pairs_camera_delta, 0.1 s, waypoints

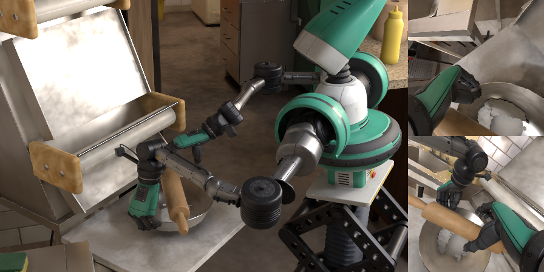R -72 103 1642, -27 93 24, -93 -19 -30, 85, tips 15 -4 124, 21 96 125, 4 96 125, -13 96 122, -27 97 106. L -153 232 1586, 22 64 74, 46 -74 50, 0, tips 15 -40 124, 21 -52 125, 4 -54 125, -13 -48 122, -27 -50 109. Camera 1842, 0 -89 -45

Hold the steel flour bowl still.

R: position x=+46 y=-35 z=+0 rotation rx=+0.8 ry=+0.0 rz=-0.5 grip=-1 thumb thumb_x=+0 thumb_y=+0 thumb_z=+0 index index_x=+0 index_y=+0 index_z=+0 middle middle_x=+0 middle_y=+1 middle_z=+0 ring ring_x=+0 ring_y=+0 ring_z=+0 little little_x=+0 little_y=+0 little_z=+0 | L: position x=+0 y=+0 z=+0 rotation rx=+0.0 ry=-0.1 rz=+0.0 grip=+1 thumb thumb_x=+0 thumb_y=+1 thumb_z=+0 index index_x=+0 index_y=-1 index_z=+0 middle middle_x=+0 middle_y=-1 middle_z=+0 ring ring_x=+0 ring_y=-1 ring_z=+0 little little_x=-1 little_y=-1 little_z=+0
